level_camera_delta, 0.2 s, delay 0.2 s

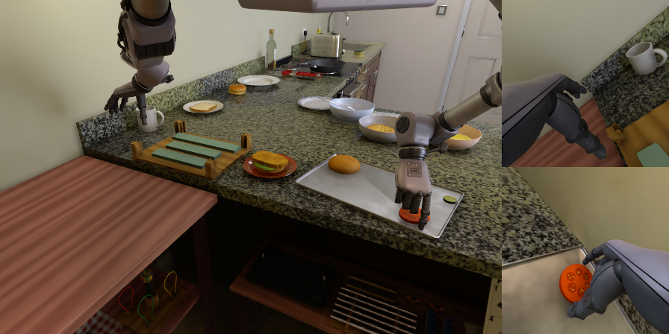R 414 512 703, 0 100 0, -18 0 -98, 57, tips 15 -2 124, 25 95 126, 5 44 74, -11 40 66, -27 38 59. L -404 367 1066, -21 97 8, 84 22 -49, 96, tips 15 12 123, 26 -105 124, 5 -106 125, -16 -106 122, -40 -102 103. Base. Camera 530, 0 47 88, 100 1 0

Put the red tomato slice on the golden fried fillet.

R500501500500500500488t500510494i499493497m500500500r500500500l500500500 L500500500
